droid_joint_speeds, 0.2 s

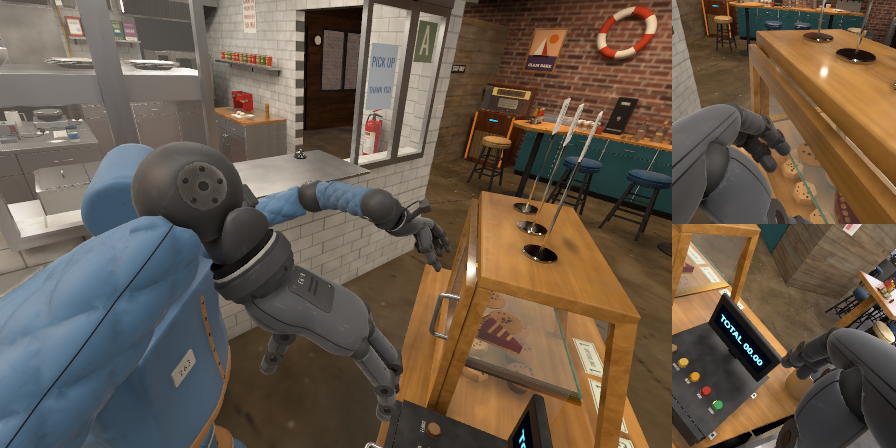R joints 138 46 -80 96 -83 105 -128, 431 -241 331, 0 0 -100, 100 0 0, 96, tips 17 -13 122, 29 106 123, 6 107 125, -18 107 121. L joints 110 28 -82 86 51 -100 130, 657 191 208, 59 -23 -77, -37 -93 0, 59, tips 17 -11 124, 27 -89 124, 6 -83 125, -13 -40 67. Torso joints 427. Camera 444 -460 620, -5 88 -47, 99 9 6

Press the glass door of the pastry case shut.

[-0.02, 0.01, -0.01, 0.01, -0.01, -0.01, 0.00, 0.00, 0.000, 0.000, 0.000, 0.000, 0.000, 0.000, 0.000, 0.000, 0.000, 0.000, 0.000, 0.000, 0.06, 0.44, 0.10, 0.83, 0.17, -0.35, 0.24, 0.37, 0.000, 0.000, 0.000, 0.000, 0.017, 0.003, 0.000, 0.000, 0.000, 0.000, 0.000, 0.000, 0.005]
